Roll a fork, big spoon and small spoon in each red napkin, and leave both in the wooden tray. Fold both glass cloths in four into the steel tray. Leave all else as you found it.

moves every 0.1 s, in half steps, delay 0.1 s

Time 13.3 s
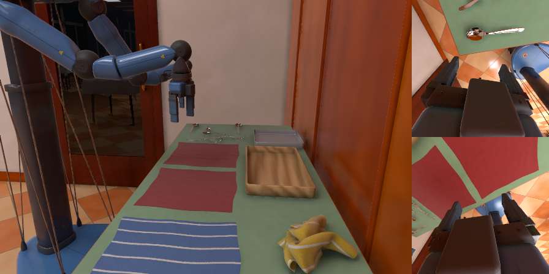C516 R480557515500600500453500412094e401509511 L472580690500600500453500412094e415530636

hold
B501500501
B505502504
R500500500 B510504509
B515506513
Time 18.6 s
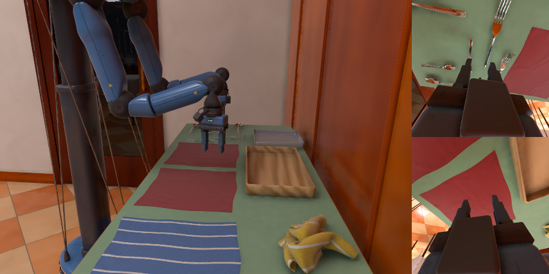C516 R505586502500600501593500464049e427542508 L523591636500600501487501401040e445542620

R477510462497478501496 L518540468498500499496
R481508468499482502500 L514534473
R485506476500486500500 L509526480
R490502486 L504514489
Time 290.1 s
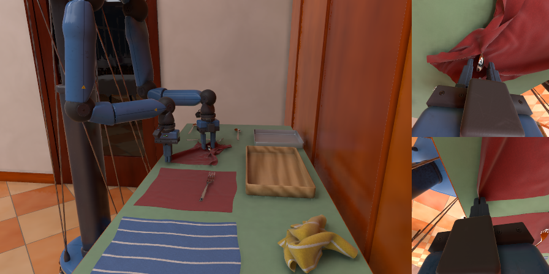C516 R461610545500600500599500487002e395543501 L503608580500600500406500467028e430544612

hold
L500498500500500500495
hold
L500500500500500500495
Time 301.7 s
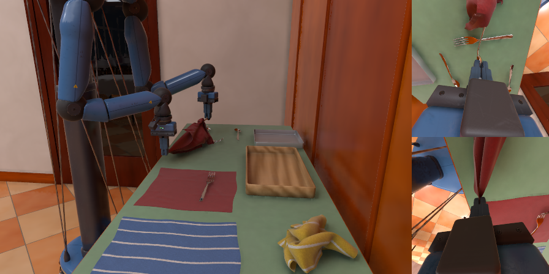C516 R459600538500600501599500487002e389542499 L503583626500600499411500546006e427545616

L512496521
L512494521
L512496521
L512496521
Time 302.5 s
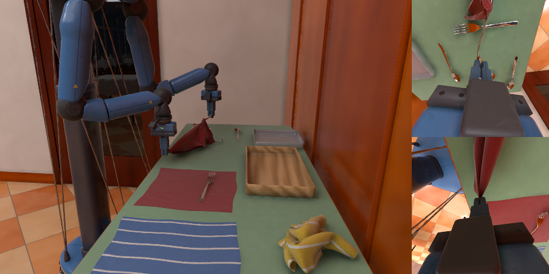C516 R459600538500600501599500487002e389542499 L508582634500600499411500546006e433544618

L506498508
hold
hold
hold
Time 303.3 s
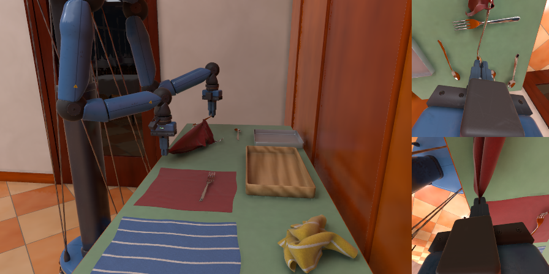C516 R459600538500600500599500487002e389542499 L509582636500600500411500546006e434544619

hold
L503500503
L506500508
L506500513
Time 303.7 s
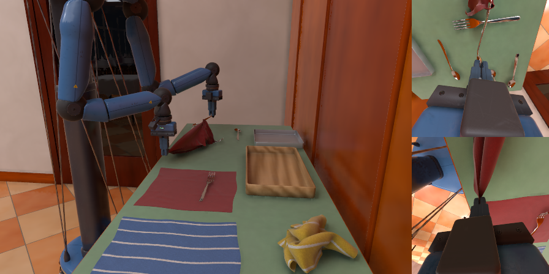C516 R459600538500600500599500487002e389542499 L509582637500600500411500546006e435544619

L507502515
L509502518
L510502518
L512500519
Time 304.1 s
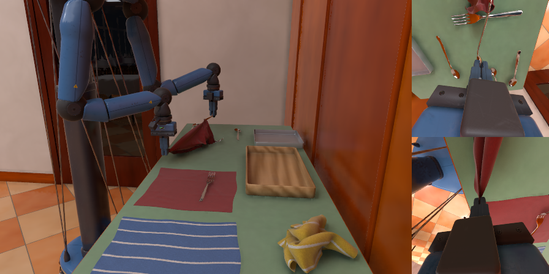C516 R459600538500600501599500487002e389542499 L511583640500600499411500546006e437544620

L510500518
L507502515
L506502513
L505502510
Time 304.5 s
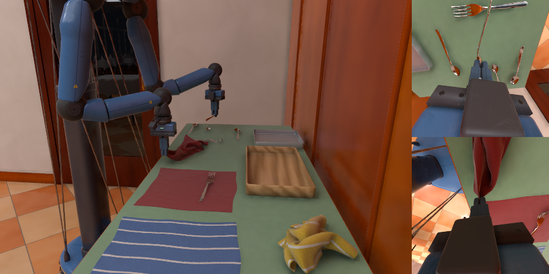C516 R459600538500600500599500487002e389542499 L513583644500600500411500546006e439543621

L504500508
L502500505
hold
hold
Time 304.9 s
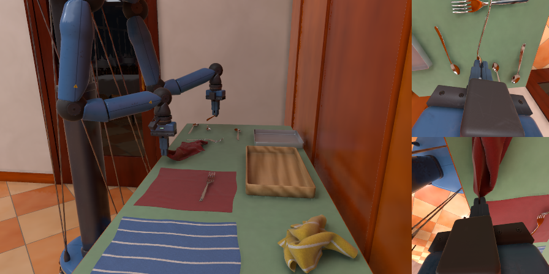C516 R459600538500600500599500487002e389542499 L514583645500600500411500546006e440543621

hold
L503504503500496494500
L506510506498494487500
L507514511496492482500
L510516514497488478500
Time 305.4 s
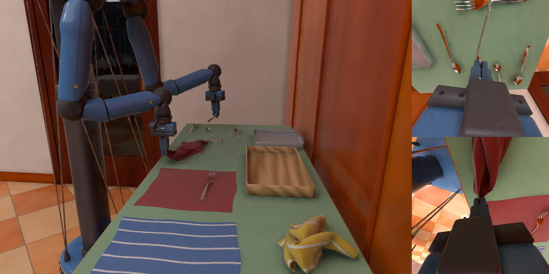C516 R459600538500600500599500487002e389542499 L515585646506600499410506543006e438543621

L512520515496486475500
L516522516495486473500
L515524518493486472500
L515524518491486471500
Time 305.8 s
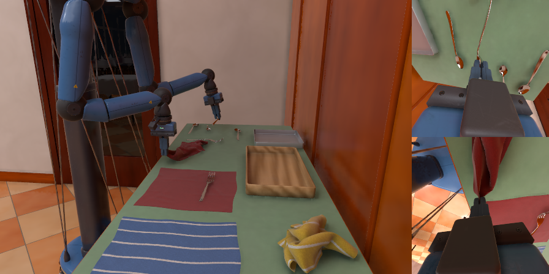C516 R459600538500600500599500487002e389542499 L518590650528596496409528531006e430544619

L515524518491486471500
L513524517491488471500
L512524515492488474500
L512524515493490478500
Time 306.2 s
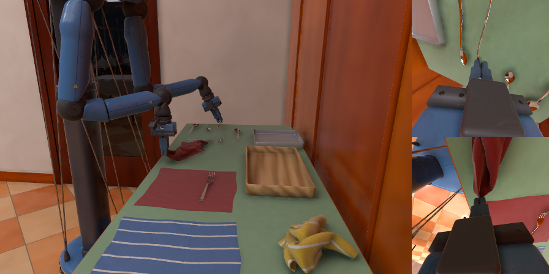C516 R459600538500600500599500487002e389542499 L521596654548587493415549520006e424545617

L511522512494492481500
L509520510493494483500
L506520508496496488500
L504520508497498490500
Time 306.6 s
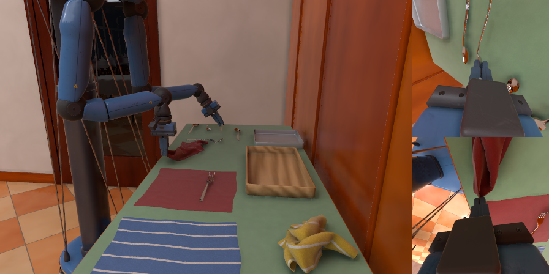C516 R459600538500600500599500487002e389542499 L523601657559580492421560513006e423545616

L504520508497498490500
L504518508498496493500
L504516506498498493500
L505516504498498493500
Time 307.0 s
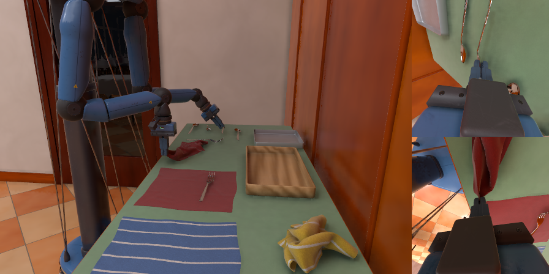C516 R459600538500600500599500487002e389542499 L524605658563577492424564511006e423545616

L503514503498498495500
L501510503
hold
hold
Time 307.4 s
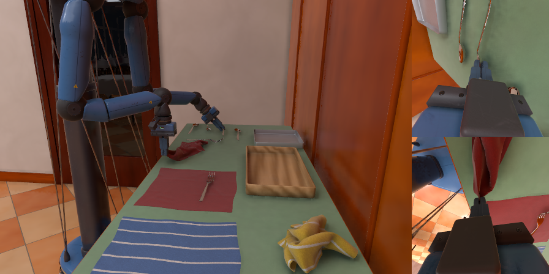C516 R459600538500600500599500487002e389542499 L525607659566575491426567510006e424545617

hold
L500500500500500500505
hold
L500498500501500498507
hold
L500500500500500500507
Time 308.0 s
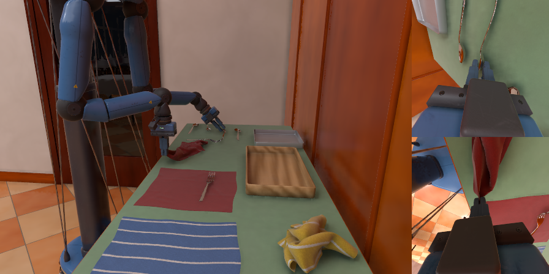C516 R459600538500600500599500487002e389542499 L525607659567574491426567510013e424545617

hold
hold
hold
L498498499
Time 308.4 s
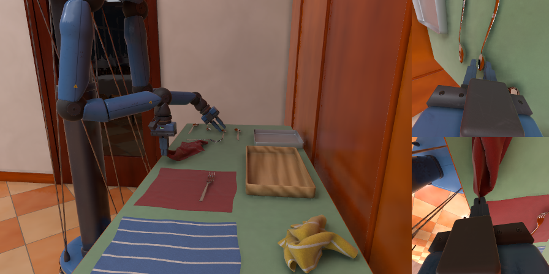C516 R459600538500600500599500487002e389542499 L525607659566574491426567510020e424545617

hold
L496496501
L491494501
L487490500499500502500
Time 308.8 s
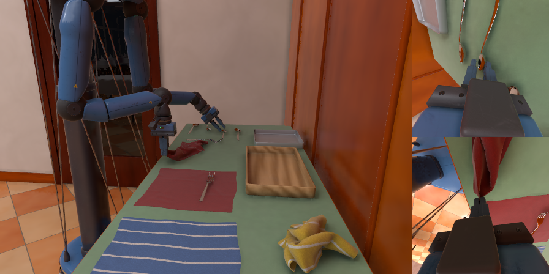C516 R459600538500600500599500487002e389542499 L524607659566574491426567510020e423545616

L485484499501500504500
L482476498502500507500
L477468498500500511500
L478468497500500511500
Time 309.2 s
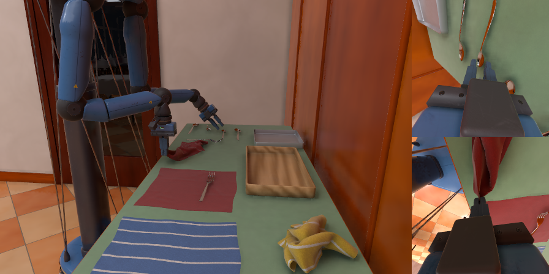C516 R459600538500600500599500487002e389542499 L521603659564576492424565510020e421545615

L480474497501500509500
L486482497502500507500
hold
hold
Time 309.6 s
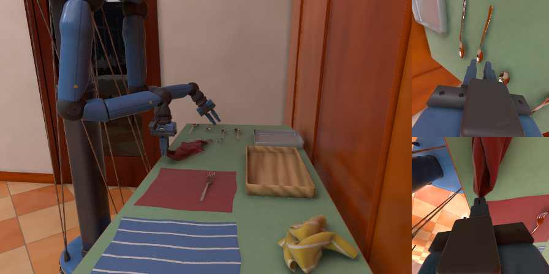C516 R459600538500600500599500487002e389542499 L517598658559581493420559510020e419545613

hold
hold
L490492486501500504500
L478484471501500509504
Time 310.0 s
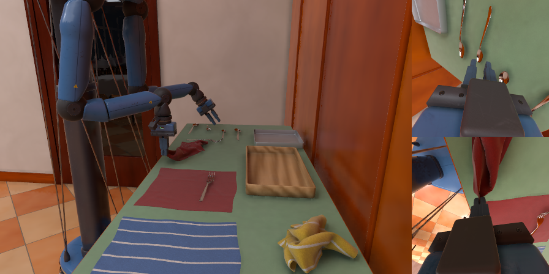C516 R459600538500600500599500487002e389542499 L516597658558581493419558511020e419545613

L470480460500500513500
L466476452501500515500
L460474444502500518500
L457472441502500518500
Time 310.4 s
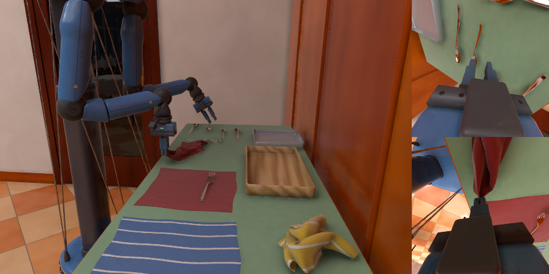C516 R459600538500600500599500487002e389542499 L509592648549587494414549511024e414544610

L457474441502502520500
L456478438502502520506
L458484439502500518500
L461490442501500515500
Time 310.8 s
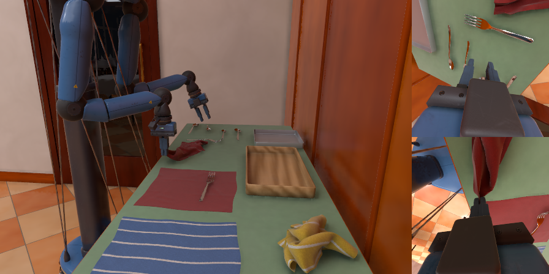C516 R459600538500600500599500487002e389542499 L498587633534594496407535512030e403542609

L463496443499500515500
L464500441501500515500
L462500438502500513500
L462500438500500513500
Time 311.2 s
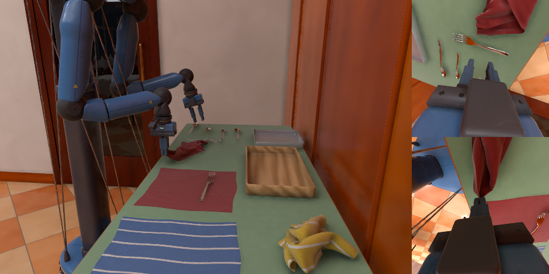C516 R459600538500600500599500487002e389542499 L491586621525597498404525512030e399541612

L462500438500502513500
L464500439500502513500
L467500444500500513500
L471500450500500511500
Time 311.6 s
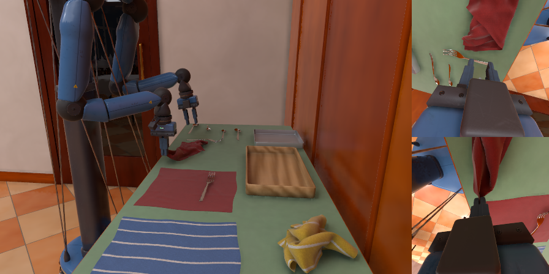C516 R459600538500600500599500487002e389542499 L483586608516599498402516513030e395541619

L476500460499500508500
L483500469498500506500
L491500482499500504500
hold
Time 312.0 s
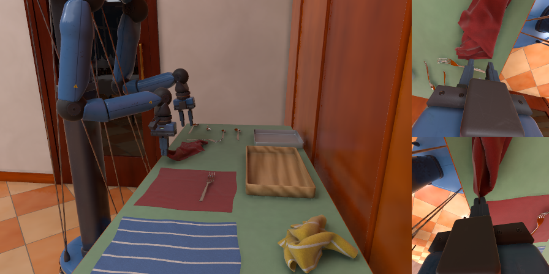C516 R459600538500600500599500487002e389542499 L478586599511599499401511513030e397541624

hold
hold
L502502488
L507502475501500503500
L511502463501500504500
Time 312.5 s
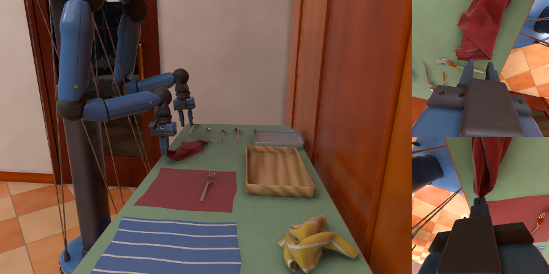C516 R459600538500600500599500487002e389542499 L478586598510599499401510513030e398541624

L513504456501500504500
L513506451500500506500
L514506448500500506500
L514504448500502506500
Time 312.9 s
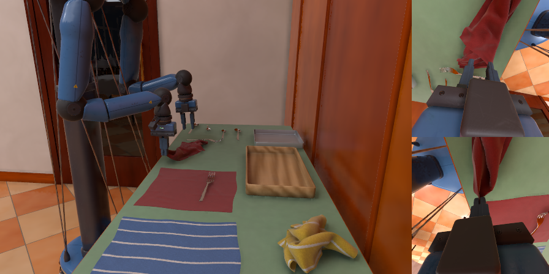C516 R459600538500600500599500487002e389542499 L481588587506600499401506513030e409543623

L514504448500502506500
L513504451501500504500
L513504458501500504500
L510502465499500504500
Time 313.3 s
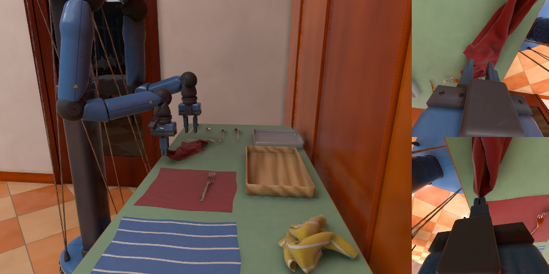C516 R459600538500600500599500487002e389542499 L484589577502600500401502513030e417544620

L507502475
L503500486499500502500
hold
L500500500
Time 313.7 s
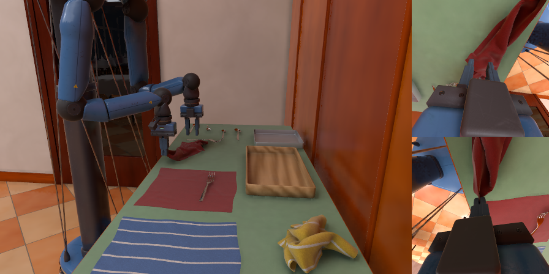C516 R459600538500600500599500487002e389542499 L486589572500600500401500513030e421545617

hold
L500500500500498500500
L501502503500494500500
L503504503500488500500
L505504504500482500500
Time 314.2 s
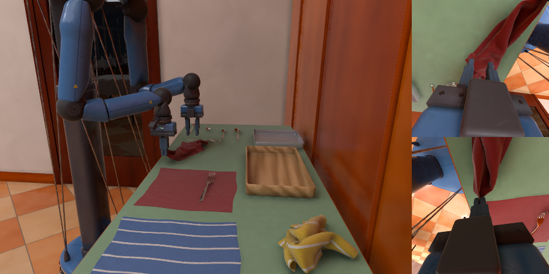C516 R459600538500600500599500487002e389542499 L486590572500600500400500510030e421545617

L506504502500480500500
L506506502500476500500
L507506505500474500500
L509506505500472500500
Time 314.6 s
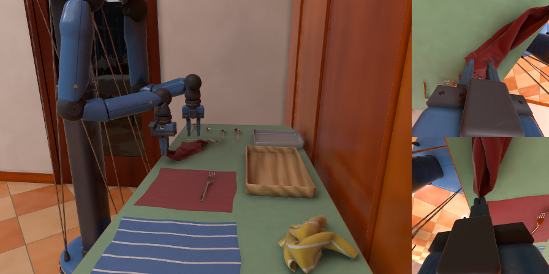C516 R459600538500600500599500487002e389542499 L487591573500600500400500493030e422545616

L509506505500470500500
L507506505500468500500
L507508505500466500500
L508508507501464498500
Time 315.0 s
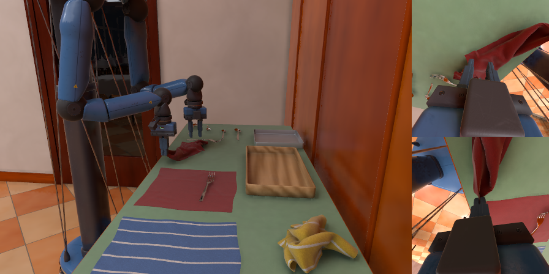C516 R459600538500600500599500487002e389542499 L489592574499600500405499469030e422545616

L508508507501464498500
L509510505500466500500
L509510505500466500500
L509510505500464500500
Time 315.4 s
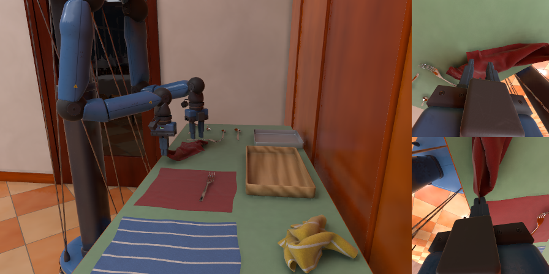C516 R459600538500600500599500487002e389542499 L491594575500600500415500447030e423545616

L509510505500466500500
L509510505500468500500
L508510507500468500500
L509510505500470500500
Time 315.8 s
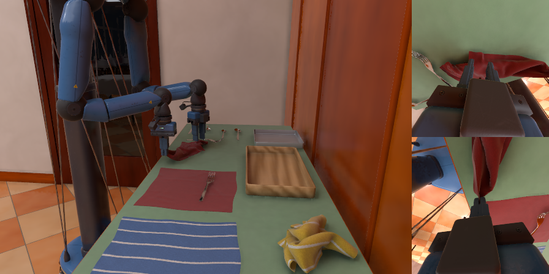C516 R459600538500600500599500487002e389542499 L493597576500600500434500425030e424545615

L507512505500472500500
L505512504500474500500
L505510504500478500500
L505512504500480500500
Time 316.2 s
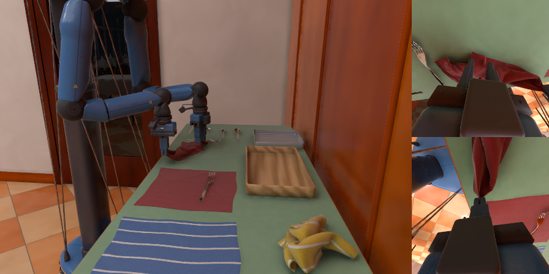C516 R459600538500600500599500487002e389542499 L494600577500600500452500412030e424545615

L506512502500484500500
L506512502501488498500
L504514501501490498500
L502516501500494500500
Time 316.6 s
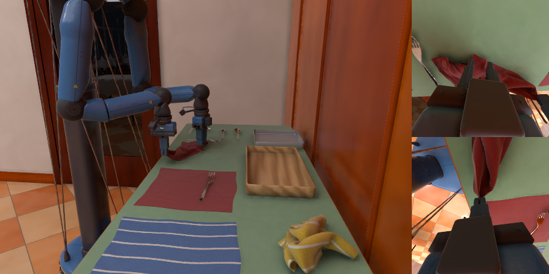C516 R459600538500600500599500487002e389542499 L496603578500600500462500407030e425545615

L502516501
L500520500500498500500
L500522500498496499500
L502522501
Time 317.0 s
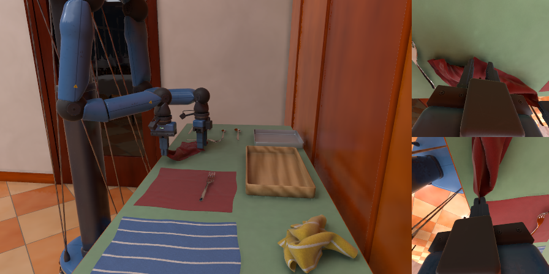C516 R459600538500600500599500487002e389542499 L496606578500600500465500406030e425545615

L502520501500498500500
L500516500
L500512500
hold
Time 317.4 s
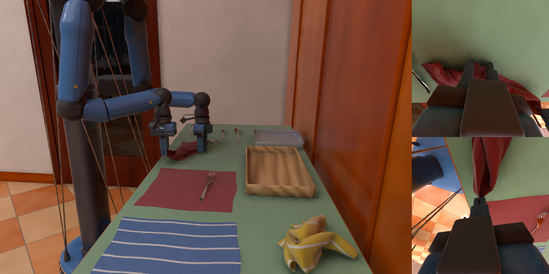C516 R459600538500600500599500487002e389542499 L496611578500600500466500406030e425545614

L500502500
hold
hold
L500502500500500500495
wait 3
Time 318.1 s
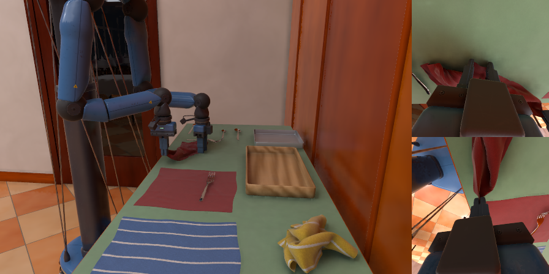C516 R458600538500600500599500487002e389542499 L496611578500600500466500406030e425545614

hold
hold
L499502502500500500494
hold
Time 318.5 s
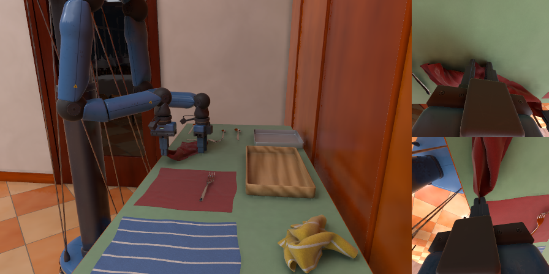C516 R458600538500600500599500487002e389542499 L496611578500600500466500406020e425545614

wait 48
L500502500500500500493
hold
hold
L499502502500500500504
L499502502500500500507
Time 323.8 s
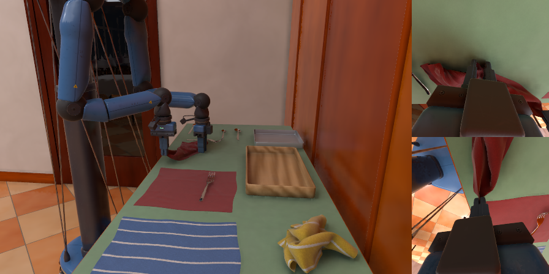C516 R458600538500600500599500487002e389542499 L496611578500600500466500406016e425545614

hold
L498502499500500500496
hold
L499502502500500500497
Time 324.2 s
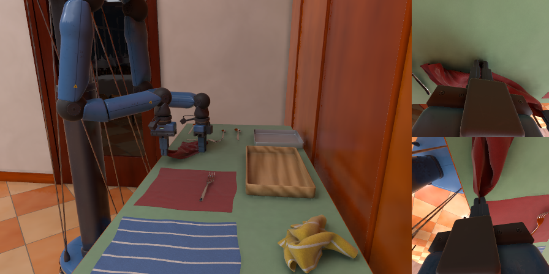C516 R459600538500600500599500487002e389542499 L496611578500600500467500406007e425545614

hold
L498502499500500500506
hold
hold
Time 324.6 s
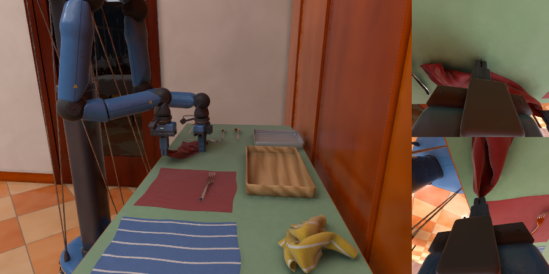C516 R459600538500600500599500487002e389542499 L496611578500600500467500406007e425545614

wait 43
L499502502502500501495
hold
hold
hold
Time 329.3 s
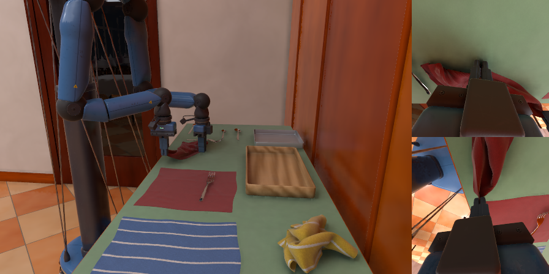C516 R459600538500600500599500487002e389542499 L496611578500600500467500406007e425545614

hold
hold
hold
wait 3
R506492500499500496500 L499492504498500499500
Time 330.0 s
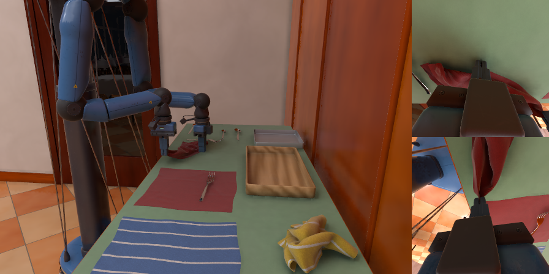C516 R459600538500600500599500487002e389542499 L496611578500600500467500406002e425545614

R513486498500500494500 L497480509499500497500
R515480499498500493500 L498470512499500496500
R520478498497500490500 L497464514500500494500
R523474500498500489500 L497458516500500494500
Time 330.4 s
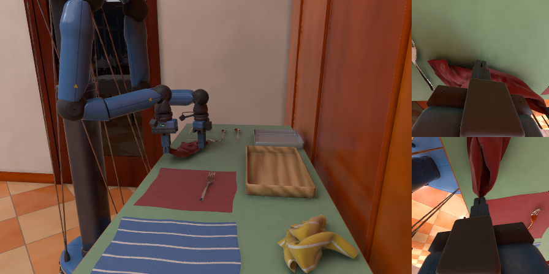C516 R461597537505600499599495487002e389542499 L496606580503600499466500406002e423545616

R525470500500500487500 L498454516498500493500
R528470499498500487500 L498454518499500491500
R530468498498500487500 L498452518501500492500
R530466498498500489500 L500452519501500492500
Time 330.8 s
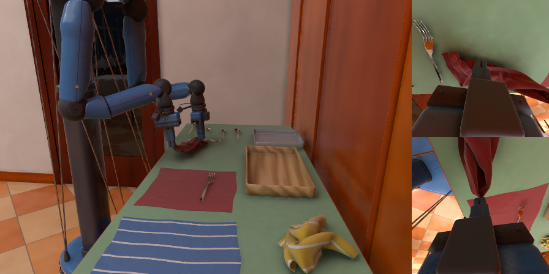C516 R468589537515599498598484487002e390543500 L495595585510600499466502406002e417545618

R530466498498500489500 L502452518499500491500
R534466499498500487500 L504452518498500489500
R538462501498500487500 L509452518498500489500
R540458499498500487500 L517450519498500487500
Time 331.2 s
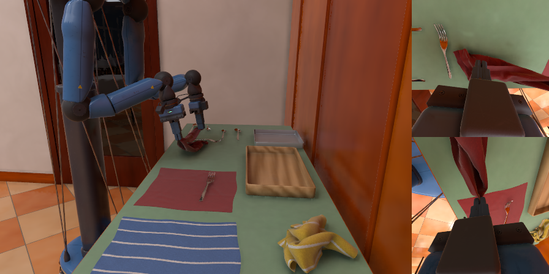C516 R475582537524597497596476487002e392543501 L496585588517599497467503406002e414544619

R545456499498500487500 L522448521499500485500
R548454502498500487500 L527448520500498483500
R550452503496500486500 L529446519500498483500
R551450501496500486500 L534444518498500482500
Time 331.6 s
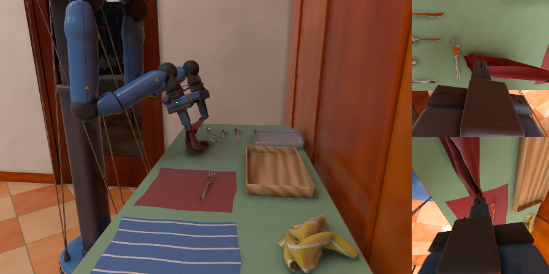C516 R485572537533594496593466488002e398544504 L501574592528596496468506406002e413544619

R551448499499500485500 L536446517498500480500
R551450501499500485500 L537448515498500480500
R551450501496500486500 L535448514498500482500
R547452498496502486500 L535448514500500483500
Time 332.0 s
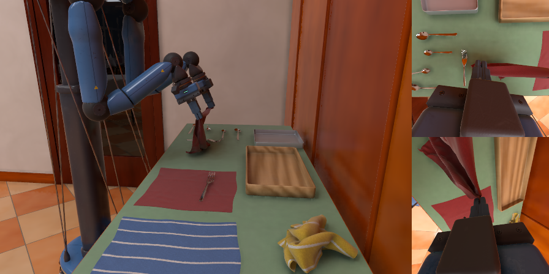C516 R498559538545589495589455489002e409545510 L510560596543590494468508405002e416545617

R544454496498502487500 L534450512500500483500
R542456496498500487500 L533452509499500485500
R542454494496500486500 L533454507501498485500
R543454492496502486500 L536454506501498485500
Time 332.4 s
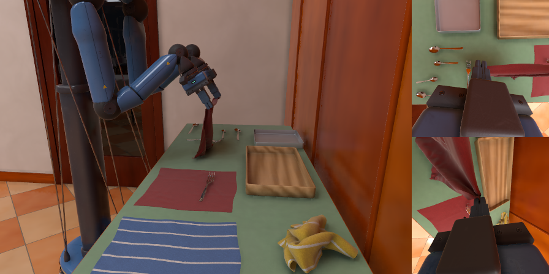C516 R508549537554584494584446489002e416544513 L517549598553584492469511405002e422545616

R543452492496502486500 L539452505498500487500
R543452492496502486500 L540452506500500487500
R543454492496502486500 L540454506501498485500
R539456492496502488500 L540456508501498485500
